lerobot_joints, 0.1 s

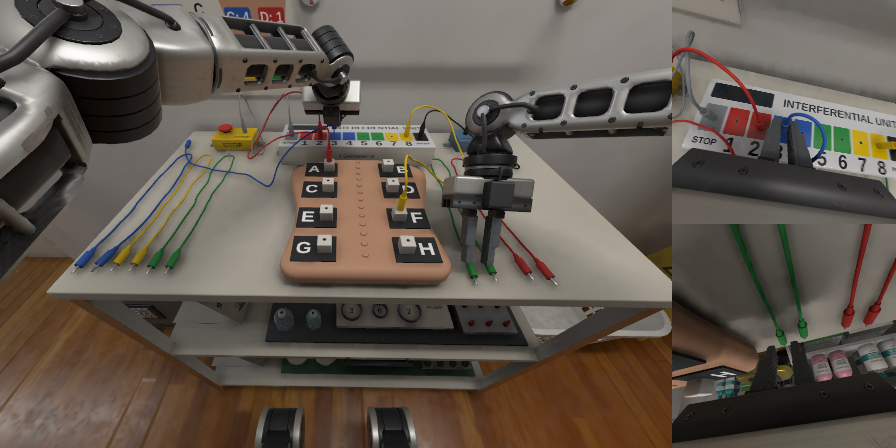R joints 111 41 -126 92 -45 96 44, 352 -223 33, -64 6 -77, -9 -100 0, 20. L joints 105 -3 -118 46 -92 51 54, 701 4 99, 67 -3 -74, -5 -100 0, 11. Torso joints 231. Base. Head 0 46. Camera 121 0 345, 70 0 -72, 0 -100 0
{"right_j1.pos": 110.8, "right_j2.pos": 40.6, "right_j3.pos": -126.5, "right_j4.pos": 91.8, "right_j5.pos": -45.2, "right_j6.pos": 96.1, "right_j7.pos": 43.9, "right_grip.pos": 18, "left_j1.pos": 104.7, "left_j2.pos": -2.7, "left_j3.pos": -118.3, "left_j4.pos": 46.0, "left_j5.pos": -92.3, "left_j6.pos": 50.9, "left_j7.pos": 54.3, "left_grip.pos": 10, "t1.pos": 230.6, "forward.pos": 0.0, "left.pos": 0.0, "turn_left.pos": 0.0, "pan.pos": -0.1, "tilt.pos": 45.9}

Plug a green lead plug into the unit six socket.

{"right_j1.pos": 109.1, "right_j2.pos": 40.4, "right_j3.pos": -126.8, "right_j4.pos": 91.5, "right_j5.pos": -46.1, "right_j6.pos": 94.6, "right_j7.pos": 43.5, "right_grip.pos": 18, "left_j1.pos": 104.2, "left_j2.pos": -2.6, "left_j3.pos": -118.7, "left_j4.pos": 46.2, "left_j5.pos": -92.8, "left_j6.pos": 50.4, "left_j7.pos": 54.8, "left_grip.pos": 0, "t1.pos": 230.6, "forward.pos": 0.0, "left.pos": 0.0, "turn_left.pos": 0.0, "pan.pos": -0.1, "tilt.pos": 45.9}
